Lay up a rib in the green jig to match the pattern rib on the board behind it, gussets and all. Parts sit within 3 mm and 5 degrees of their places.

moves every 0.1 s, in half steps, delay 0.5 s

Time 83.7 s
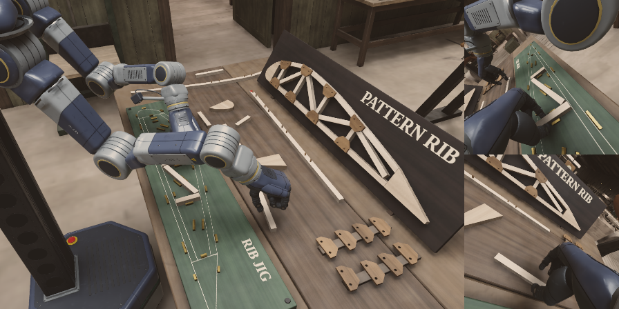C539 R520651392500600500598500521017t515525624i515569626m507544574r490540566l479539560e429627412 L463654442500600500463500593003t516466624i516441626m507455562r490457556l478458551e394624508

Lm500500505r500500504l500501503
L498496500r500500503l501502503
L498484500m500500502r500500502l501501503
L496468500m500500502
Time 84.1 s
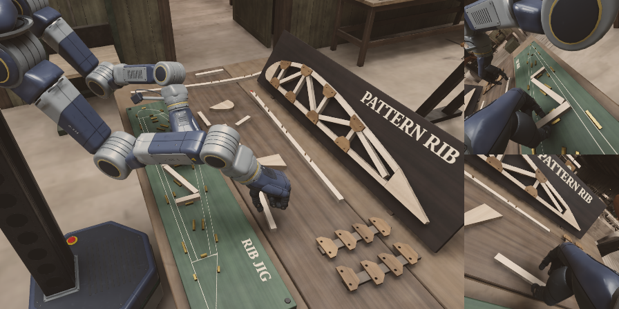C539 R520651392500600500598500521017t515525624i515569626m507544574r490540566l479539560e429627412 L463654442500600500463500593009t515470624i515437626m507455563r490458557l478458551e394624508

L496452502r500500502l500500502
L498446502m499500502r500500502
L498452502r500501501
L498466500m500500502r500501501
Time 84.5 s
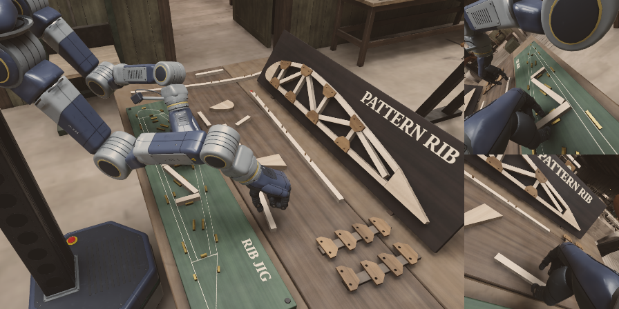C539 R520651392500600500598500521017t515525624i515569626m507544574r490540566l479539560e429627412 L463654442500600500463500593011t515471624i515434626m507456571r490459563l478461556e394624508

L498480500m500500501
hold
hold
hold
